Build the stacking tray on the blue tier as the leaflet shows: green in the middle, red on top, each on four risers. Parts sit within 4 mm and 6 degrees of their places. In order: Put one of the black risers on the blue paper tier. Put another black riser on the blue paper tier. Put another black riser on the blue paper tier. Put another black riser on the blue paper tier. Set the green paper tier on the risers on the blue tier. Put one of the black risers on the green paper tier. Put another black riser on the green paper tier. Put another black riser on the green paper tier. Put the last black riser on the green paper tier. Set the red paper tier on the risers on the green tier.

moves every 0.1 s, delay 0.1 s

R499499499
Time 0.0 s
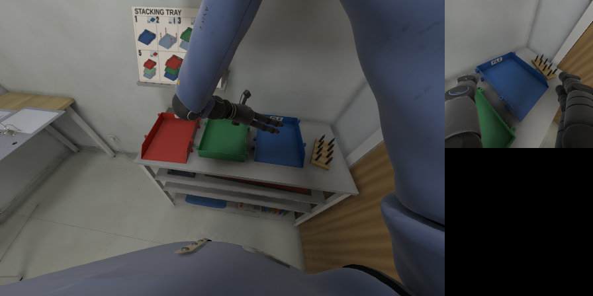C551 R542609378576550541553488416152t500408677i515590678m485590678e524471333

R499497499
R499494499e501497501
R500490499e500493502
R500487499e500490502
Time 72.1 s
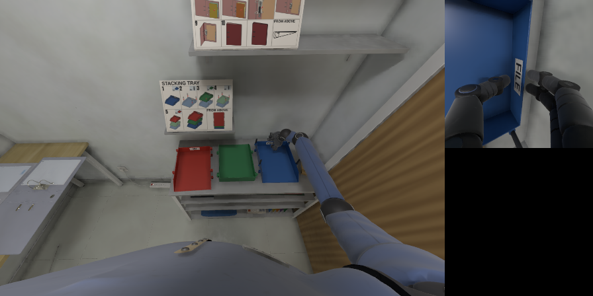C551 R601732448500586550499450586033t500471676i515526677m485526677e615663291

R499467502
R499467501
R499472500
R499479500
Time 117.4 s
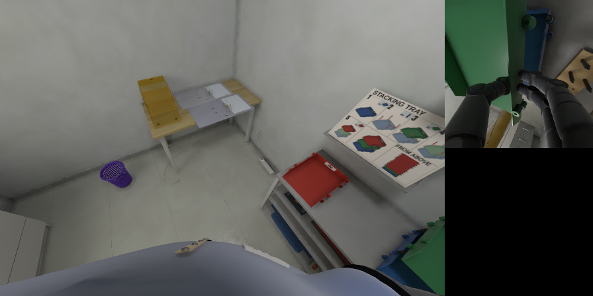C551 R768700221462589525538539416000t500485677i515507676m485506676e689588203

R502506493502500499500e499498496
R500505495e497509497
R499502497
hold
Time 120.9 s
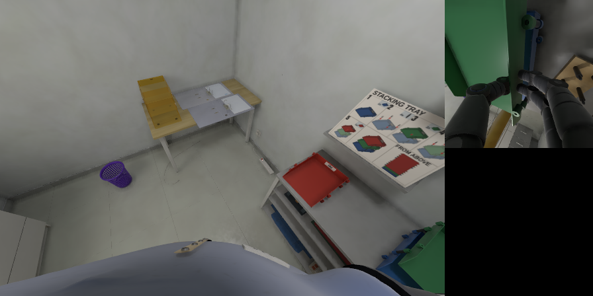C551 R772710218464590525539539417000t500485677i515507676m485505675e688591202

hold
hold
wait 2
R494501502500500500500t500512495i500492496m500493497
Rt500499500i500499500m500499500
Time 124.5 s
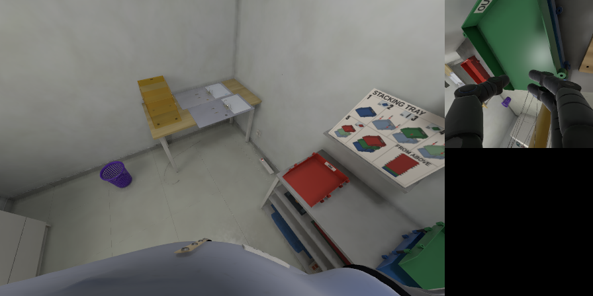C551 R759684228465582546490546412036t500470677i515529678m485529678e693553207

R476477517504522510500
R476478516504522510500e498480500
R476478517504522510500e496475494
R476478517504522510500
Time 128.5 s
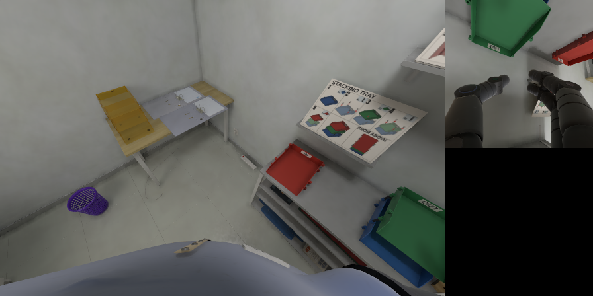C551 R714641266531562572407506535036t500470677i515529678m485529678e674480221

B525521422
B525521422
B525521423
B525521422
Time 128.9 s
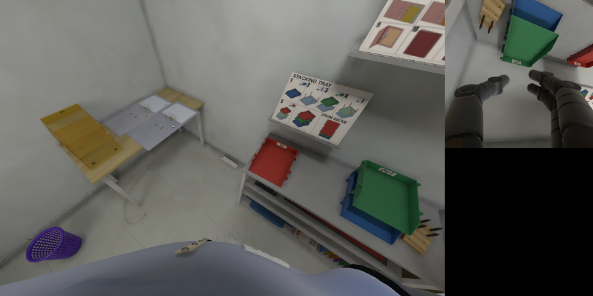C551 R714641266531562572407506535036t500470677i515529678m485529678e674480221

B525520425
B523519430
B520517437
B518515443
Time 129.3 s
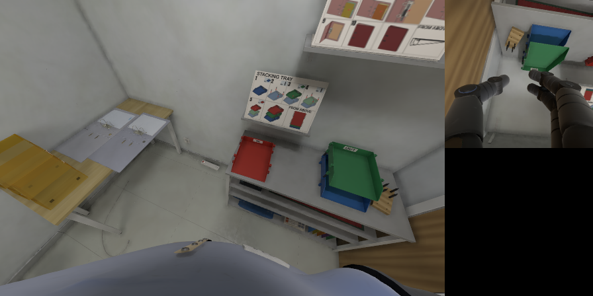C551 R714641266531562572407506535036t500470677i515529678m485529678e674480221

B516513451
B513511460
B510509469
B507506479
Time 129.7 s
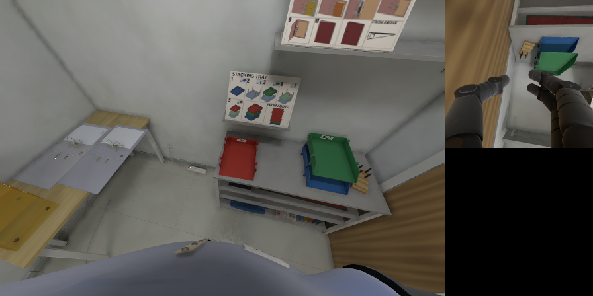C551 R714641266531562572407506535036t500470677i515529678m485529678e675481220

B503503489
hold
hold
hold
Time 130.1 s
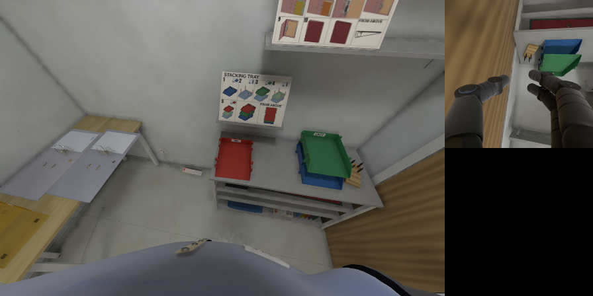C551 R714641266531562572407506535036t500470677i515529678m485529678e675481220

hold
R498499500t500501500i500498500m500499500
R498502505t500505500i500494500m500495500
R499507511
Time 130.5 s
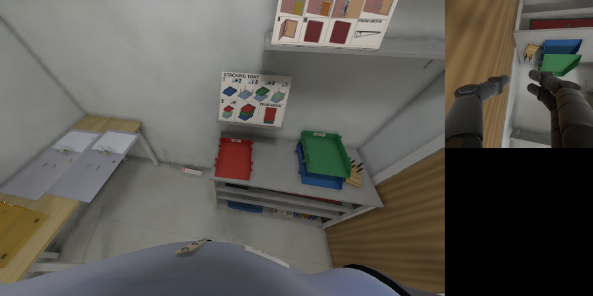C551 R714641266531562572407506535036t500470677i515528678m485529678e674480221

R499513518501499500500t500505500m500495500
R499517523t500505499i500496499m500496499
R499521531502499499500t500501500i500499500m500498500
R499524535502499499500e516532498
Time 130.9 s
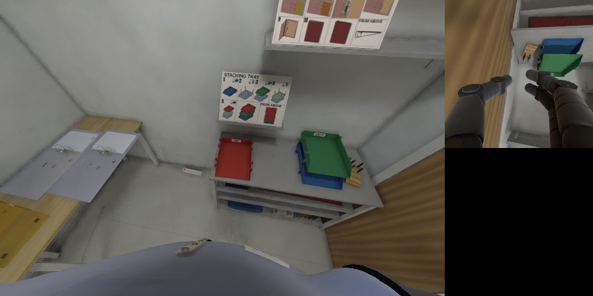C551 R714647274530561573406506534025t500476677i515523678m485523678e677486220

R499526538502499500500i500501500e516533499
R499526541502499499500e516535497
R498525543502499499500
R499522544502500499500
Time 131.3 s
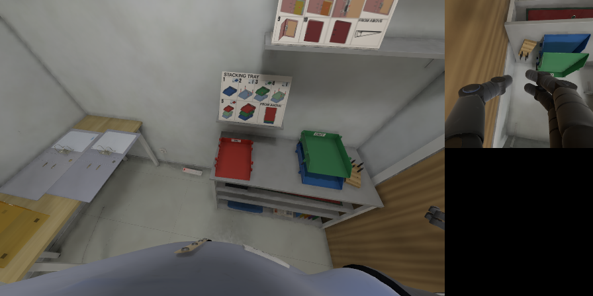C551 R714659291530559575406506533024t500476677i515522678m485522678e684499219

R499517546502500499500
R499514548502501499500
R499512549502501499500
R500509548502501499500
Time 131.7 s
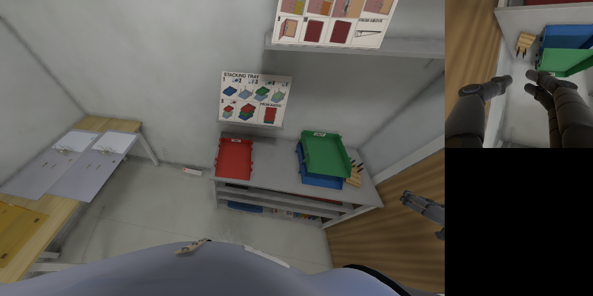C551 R715669313531555577406506533024t500476677i515523678m485522678e689514216

R501507548503502498500
R501505549503503498500
R502502549502503499500
R503498551503504499500
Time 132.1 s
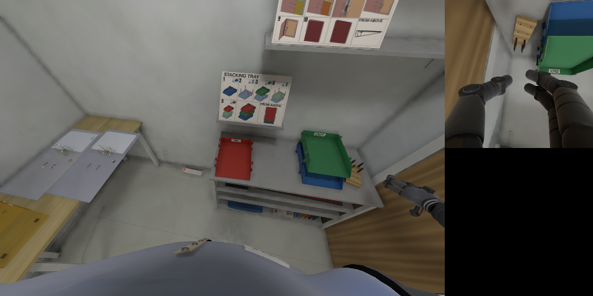C551 R716673334534551579407506536024t500476677i515523678m485522678e693531213

R505494550503505499500
R506491550503505500500
R507489549503505500500
R509487548503507500500
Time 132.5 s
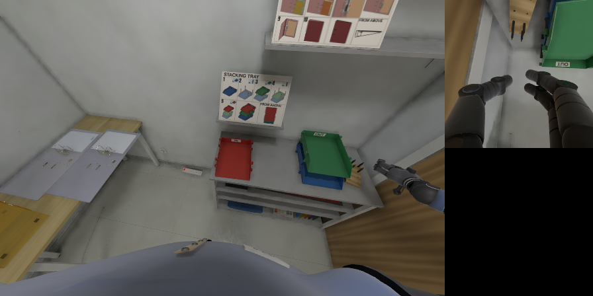C551 R719672357539547579409505542024t500476677i515523678m485522678e694551211

R512484546503508501500
R515482545503509502500
R519480544502511504500
R523479540501512506500
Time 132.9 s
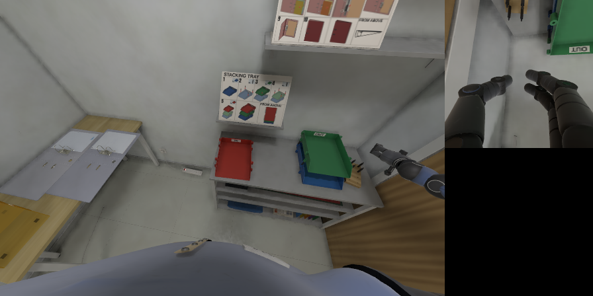C551 R726666379548545576415501553024t500476677i515523678m485522678e693573214

R529482533501514509500
R532490524499517514500
R528505510497516518500
R517521497496513521500
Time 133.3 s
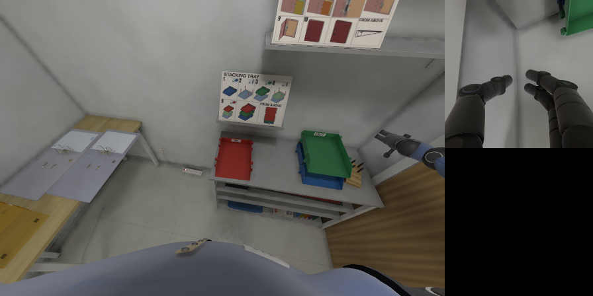C551 R739660393556552565429489570024t500476677i515523678m485522678e690592226

R504534489495510522500
R492542487495506521500
R485544488496503518500
R482544490496501516500
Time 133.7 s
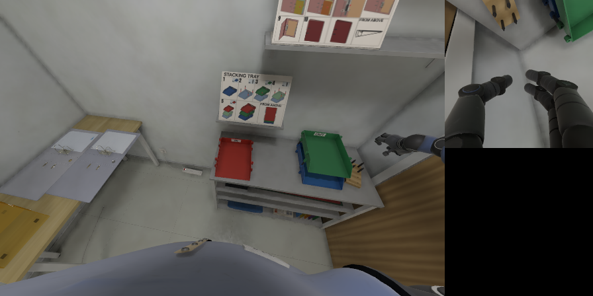C551 R742676390545572554446474580024t500476677i515523678m485522678e687601233

R483544494497500513500
R488545498498501510500
R492546501498500506500
R496542504499500503500
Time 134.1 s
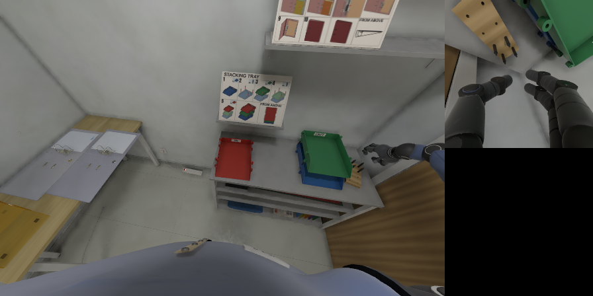C551 R735697387530581550453467582024t500476677i515523678m485522678e683611238

R498536505
R499529504
R499520503
R500513502
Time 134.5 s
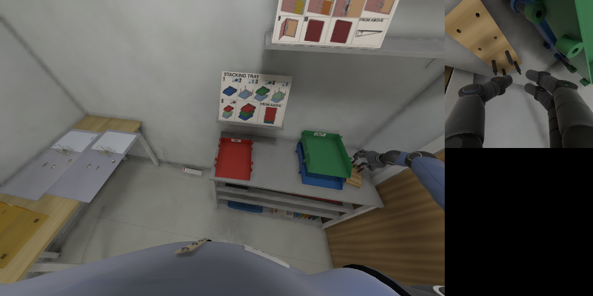C551 R734715389527583549454466582024t500476677i515523678m485522678e678620243

R499506501
hold
hold
hold
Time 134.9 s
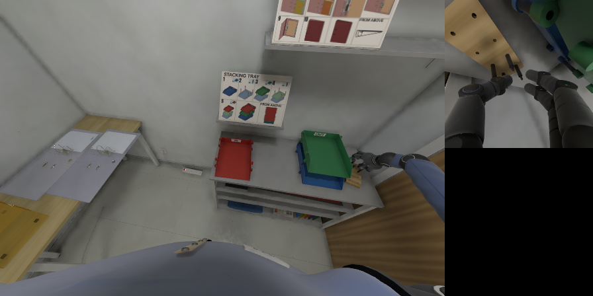C551 R734719390527583549454466582024t500476677i515523678m485522678e676622245

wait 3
R500498498
hold
R500497498
hold
hold
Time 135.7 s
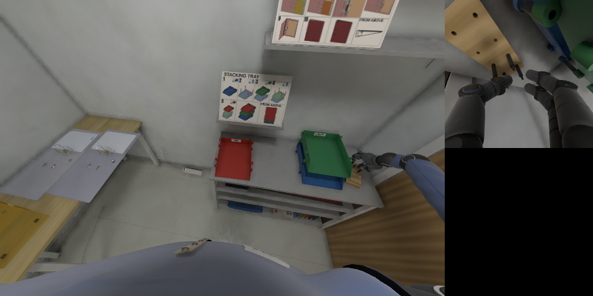C551 R735719390527583549454466582024t500476677i515523678m485522678e676622245

R501493497500502500500
R503488494500505500500
R506488491500509500500
R509491489500511500500
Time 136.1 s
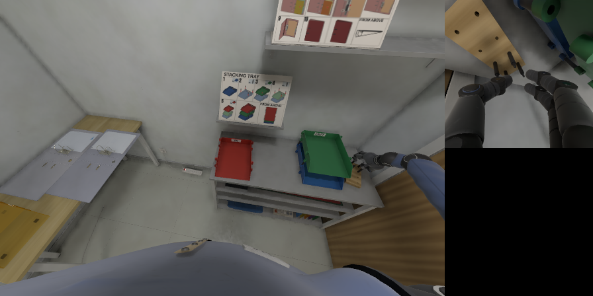C551 R736717389529583548457466584024t500476677i515523678m485522678e677621244

R510498489500512500500
R511504488500513500500
R510507488500513500500
R509506490500511499500
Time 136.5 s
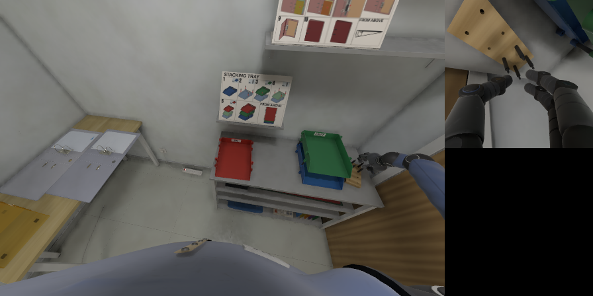C551 R741716384537583542473466590024t500476677i515523678m485522678e677622243

R506504492500508499500
R503502495500505500500
R501500497
hold
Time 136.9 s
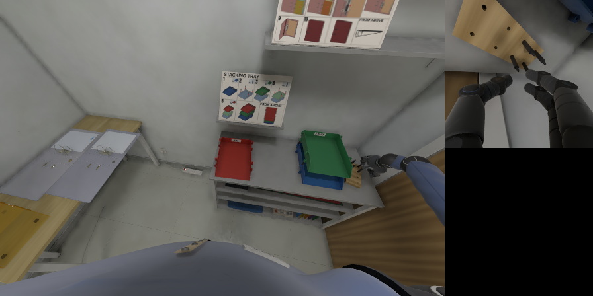C551 R744719381542583537485466593024t500476677i515523678m485522678e675624243

hold
hold
hold
R499506501500500499500
R500514502
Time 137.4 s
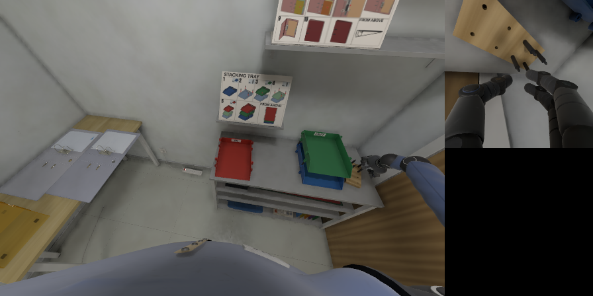C551 R745720381542583537485466593024t500476677i515523678m485522678e675624243

R501519503
R503518502
R501515501
R500509500
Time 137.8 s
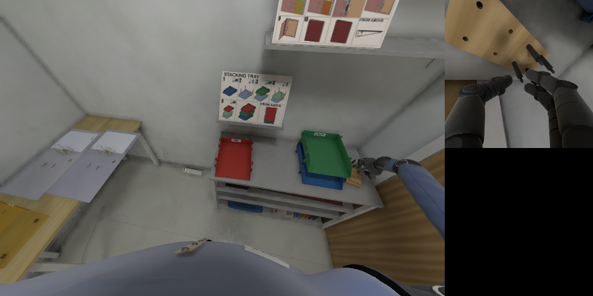C551 R746729382542583537485466593024t500476677i515523678m485522678e672628247

R500503499
hold
hold
hold
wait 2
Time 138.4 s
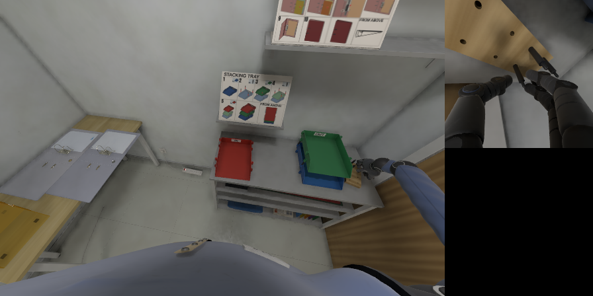C551 R746731382543583537485466593024t500476677i515523678m485522678e671629248

hold
Rt500505500i500495500m500495500
hold
Rt500505500i500495500m500495500
Rt500505500i500495500m500495500
Rt500505500i500495500m500495500
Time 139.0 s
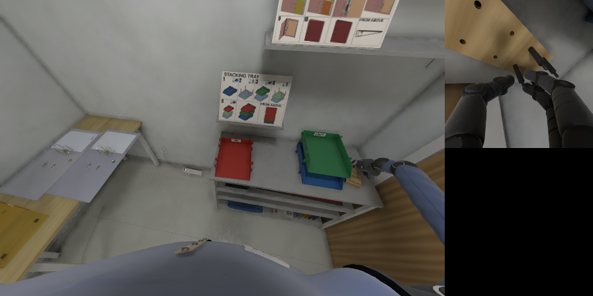C551 R746731382543583537485466593015t500480677i515518678m485518678e671629248

Rt500505500i500495500m500495500
Rt500505500i500495500m500495500
Rt500505500i500495500m500495500
R499495499t500499500i500500499m500495500
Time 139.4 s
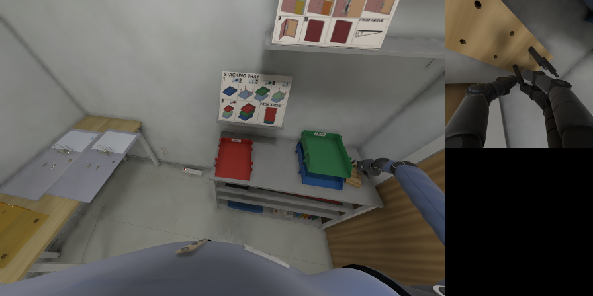C551 R746731382543583537485466593005t500486677i515514678m485512678e671629248

R499491499t500503498i500497498m500499499
R499487499t500507497i500493497m500497498
R499482499t500512495i500490497m500494497
R499480499t500512495i500489496m500494497
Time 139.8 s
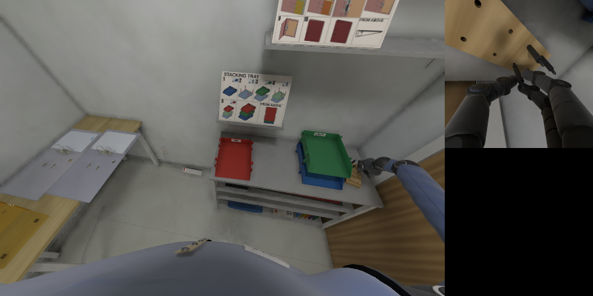C551 R746728382543582537485466593002t500487676i515514678m485508677e672628247

R499479499
R499484499t500509496i500487495
R499491499
hold
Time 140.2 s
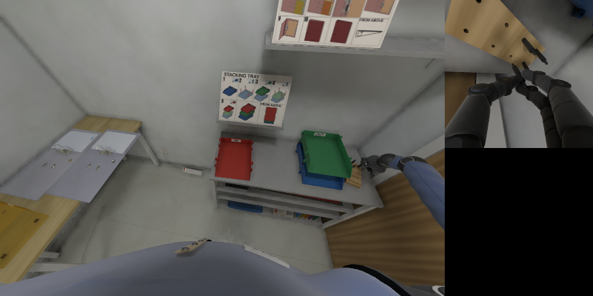C551 R746721382543582537485466593000t500489676i515514679m485504675e674625246

hold
hold
R491488504
R484477510501499500500
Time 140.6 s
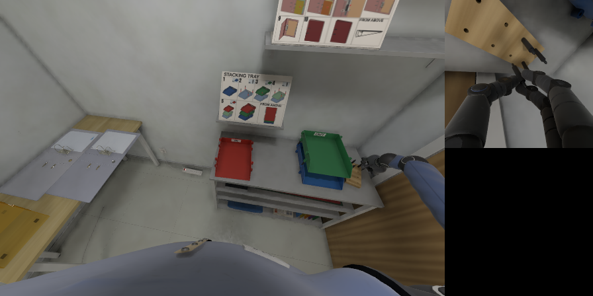C551 R746720382543583537485466593000t500489676i515514679m485504675e674625246

R477468515500498501500
R473463518500498501500
R471460520501498501500
R469460521501497501500
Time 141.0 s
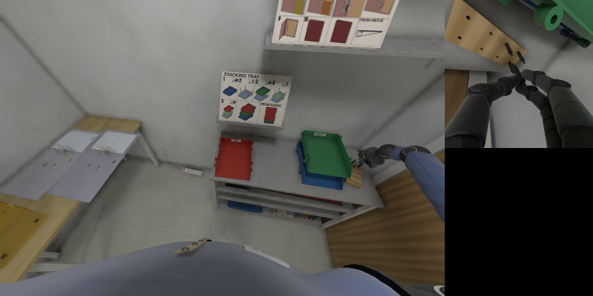C551 R736706390541582539483465592000t500489676i515514679m485504675e675623246

R467463522500497501500
R465466522500497501500
R463470522501496502500
R460474523501495502500
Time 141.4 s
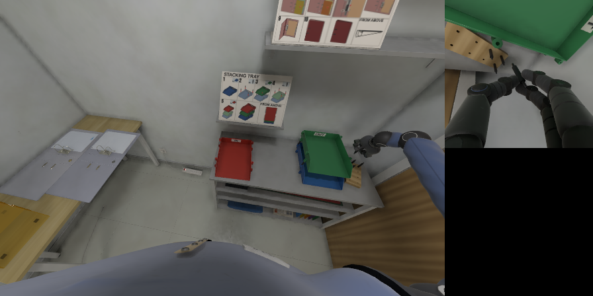C551 R721692400538583542479464591000t500489676i515514679m485504675e675623251

R458478523501495502500
R457480523501495502500
R456481523501495502500
R456483522501495502500
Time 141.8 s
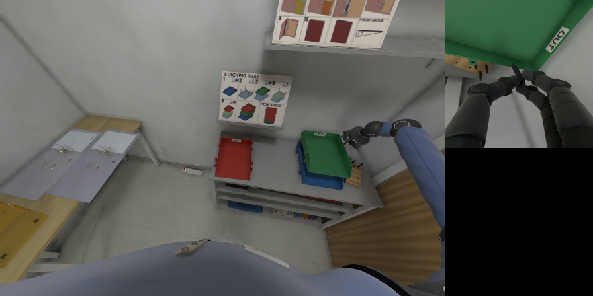C551 R703683410532583546473462588000t500489676i515514679m485504675e672625259

R456483523501495502500
R456485524502495502500
R457489527501495501500
R458494529501496501500
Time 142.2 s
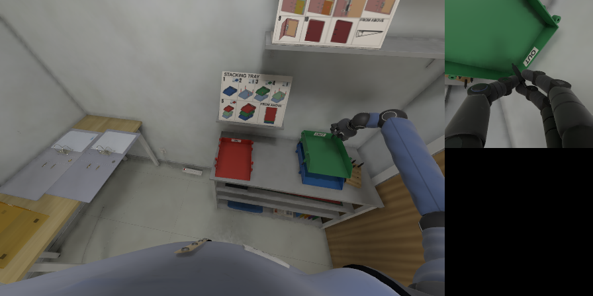C551 R684677421527582550467459585000t500489676i515514679m485504675e667628268

R459501532501497501500
R462507533
R465512534
R467515534
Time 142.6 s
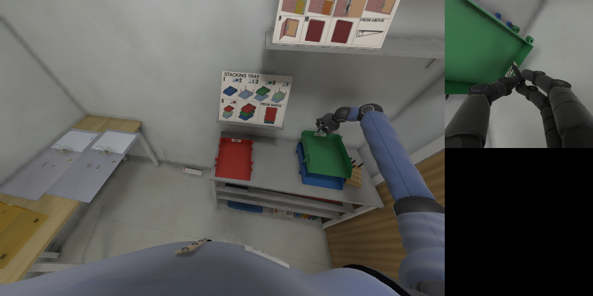C551 R668679436524582551465458584000t500489676i515514679m485504675e658631281

R472515529
R480512521501500500500t500508497i500486495
R487510512
R494507504
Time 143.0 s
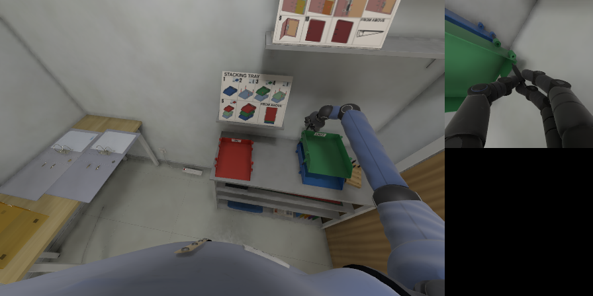C551 R657686448524583551465459584000t500489676i515514679m485504675e650634292

R496503500
R498500499
hold
R499498499
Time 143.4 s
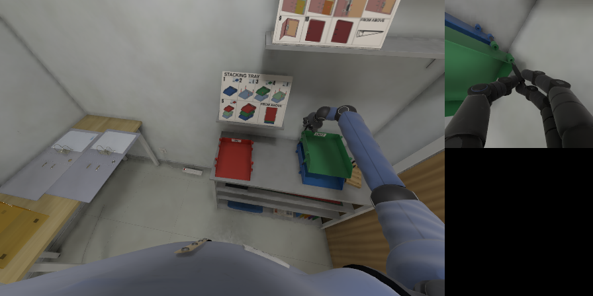C551 R656688449524582551465458584000t500489676i515513679m485504675e648634293

hold
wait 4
R497500500501500498500
R496502501502500496500
R497504500
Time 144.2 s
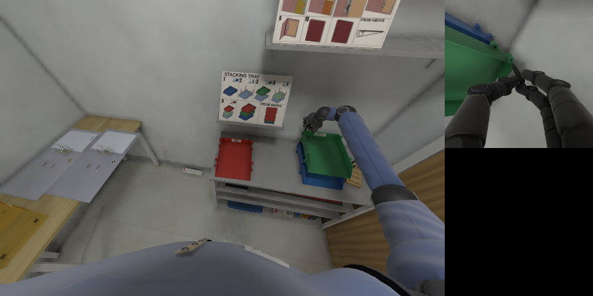C551 R656689449525582552464458583000t500489676i515513679m485504675e649635292

R498504499
R498503499
R498501499
R499501499
